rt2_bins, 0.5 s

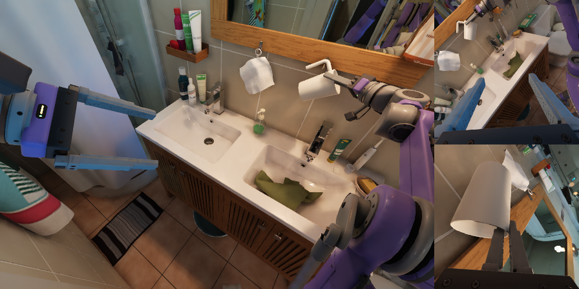R 571 -500 1256, 96 25 -13, -12 77 63, 8. L 259 64 1363, 21 -78 -59, -95 -1 -33, 80. Camera 35 -12 1580, 66 -11 -75, -17 -99 0

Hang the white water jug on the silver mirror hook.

0 131 125 111 101 83 135 255 128 128 128 128 128 128 0
